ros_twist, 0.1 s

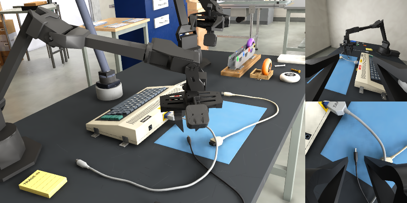R 449 -132 46, -18 19 -97, 76 65 -1, 32. L 298 201 236, 26 -96 -13, -96 -27 5, 66. Camera 835 -722 442, -60 69 -41, 78 62 -8

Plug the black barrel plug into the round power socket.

right_twist: {linear: {x: 0.001, y: -0.009, z: -0.050}, angular: {x: -0.02, y: -0.06, z: -0.05}}
right_gripper: {position: 0.032}
left_twist: {linear: {x: 0.000, y: 0.000, z: 0.000}, angular: {x: 0.00, y: 0.00, z: 0.00}}
left_gripper: {position: 0.066}
